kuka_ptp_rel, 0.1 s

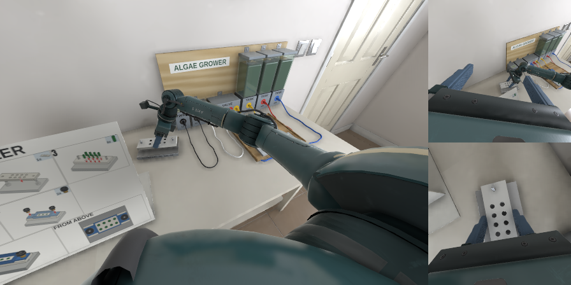R joints 69 14 -63 59 -102 72 -35, 614 -16 916, 15 47 -87, 95 -31 0, 55. L joints 98 54 -35 122 -97 86 23, 413 173 1360, 82 -46 -35, -56 -79 -26, 110. Torso joints 395. Base. Head -26 43. Camera 103 -36 1327, 65 -32 -69, -44 -90 0

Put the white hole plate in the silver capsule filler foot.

R: PTP_REL {A1 -0.25, A2 -0.02, A3 -0.06, A4 -0.13, A5 -0.04, A6 -0.29, A7 -0.20}
R: GRIP(68.4)
